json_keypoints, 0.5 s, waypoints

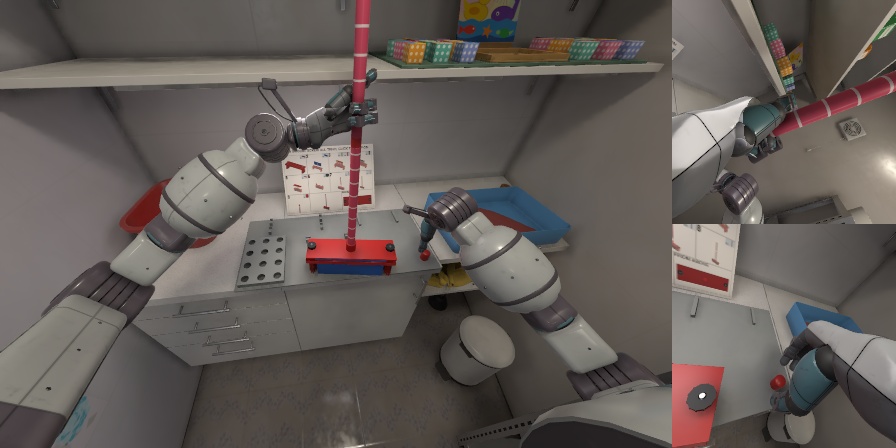R 601 -384 996, 0 3 -100, 82 -58 -2, 53, tips 21 21 153, 30 94 155, 6 94 154. L 584 -179 1419, -56 -81 20, -81 58 9, 0, tips 84 -118 97, 32 -44 81, 8 -48 72. Base. Head -8 42. Camera 117 -12 1551, 74 -10 -67, -14 -99 0
{"right": {"points": [600.3, -387.8, 1115.8, 571.1, -362.9, 996.4, 630.5, -404.8, 995.3], "thumb": [21.4, 21.3, 152.8], "index": [29.7, 94.2, 154.5], "middle": [5.7, 94.5, 154.1]}, "left": {"points": [650.2, -82.7, 1394.1, 575.4, -173.7, 1419.4, 591.6, -185.3, 1417.7], "thumb": [84.4, -118.1, 97.3], "index": [31.7, -44.2, 81.1], "middle": [7.6, -47.5, 71.9]}, "base": [0.0, 0.0, 0.000], "head": [-0.138, 0.735]}

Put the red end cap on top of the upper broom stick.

{"right": {"points": [602.8, -386.2, 1110.1, 572.7, -365.9, 990.2, 631.7, -407.9, 990.1], "index": [30.0, 93.5, 154.5]}, "left": {"points": [651.9, -80.2, 1394.4, 576.8, -171.7, 1416.8, 593.0, -183.2, 1415.1], "thumb": [83.6, -118.2, 98.7], "index": [31.8, -45.2, 76.8], "middle": [7.3, -50.1, 68.4]}, "base": [0.0, 0.1, 0.000]}
